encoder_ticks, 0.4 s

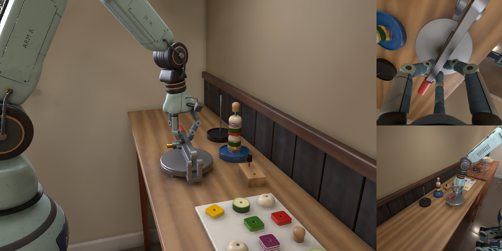R joints -17 13 116 -9 36 -147, 421 117 958, 13 -1 -99, -98 17 -13, 18, tips 0 -16 147, 13 9 144, -16 10 144. Torso joints 257. Base. Camera 151 -691 1311, 31 88 -35, 94 -34 -2
1857,2198,3363,1945,2461,376,18,0,-16,147,13,9,144,-16,10,144,257,0,0,2048

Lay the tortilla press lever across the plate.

1861,2208,3358,1963,2463,349,3,0,0,138,13,-3,141,-17,0,142,257,0,0,2048
